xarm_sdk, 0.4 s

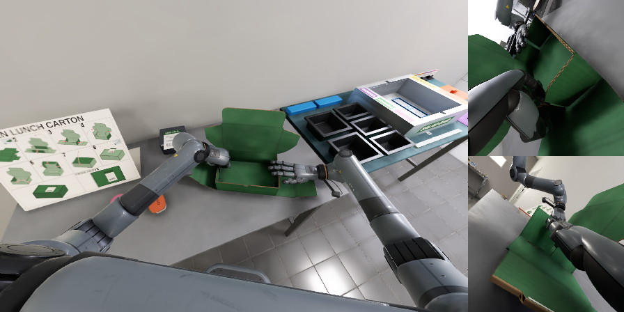R 514 -156 798, -2 59 -80, -2 80 59, 30, tips 58 103 73, 34 147 91, 6 153 101, -22 147 93. L 536 125 838, 35 4 -94, -12 99 0, 0, tips 16 -35 107, 24 -49 108, 6 -46 61, -14 -43 56. Base. Head 8 52. Camera 121 10 1447, 61 9 -79, 14 -99 0
right.set_servo_cartesian([514.3, -156.4, 798.0, 143.5, 0.1, -178.4])
right.set_gripper_position(265)
right.move_thumb(57.7, 103.3, 73.5)
right.move_index(33.9, 146.8, 91.2)
right.move_middle(5.6, 152.8, 101.3)
right.move_ring(-22.3, 147.5, 93.0)
left.set_servo_cartesian([535.6, 125.4, 838.0, 179.9, 20.5, -173.3])
left.set_gripper_position(0)
left.move_thumb(15.9, -34.9, 107.2)
left.move_index(24.1, -49.2, 107.7)
left.move_middle(5.6, -45.6, 60.6)
left.move_ring(-13.5, -42.6, 56.4)
base.move(0.0, 0.0, 0.0)
head.move(8.1, 52.1)

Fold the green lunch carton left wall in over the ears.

right.set_servo_cartesian([513.2, -157.6, 787.3, 145.3, 0.1, -178.2])
right.set_gripper_position(126)
right.move_thumb(57.3, 104.2, 74.1)
right.move_index(32.8, 136.1, 103.5)
right.move_middle(5.6, 152.2, 101.8)
right.move_ring(-21.3, 142.9, 98.5)
left.set_servo_cartesian([535.2, 126.7, 828.3, 179.7, 19.5, -173.4])
left.move_thumb(19.0, -44.5, 103.6)
left.move_index(23.4, -43.0, 103.3)
left.move_middle(5.6, -44.8, 63.5)
left.move_ring(-13.4, -42.6, 56.3)
base.move(0.1, 0.0, 0.0)
